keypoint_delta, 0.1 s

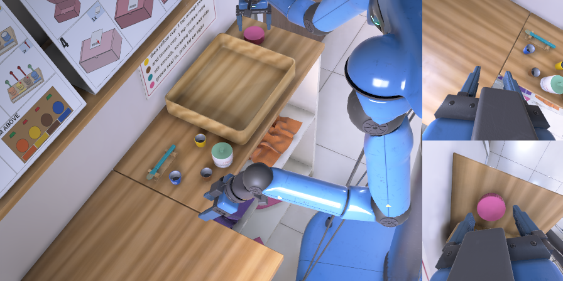R 9 1493 1631, 0 100 0, 100 0 -5, 88. L -147 1436 874, -63 76 14, 22 0 98, 54. Base. Camera 1554, -8 79 60, 100 10 0

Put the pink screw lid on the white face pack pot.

R497519499500501500500501500 L500500500 B500500500
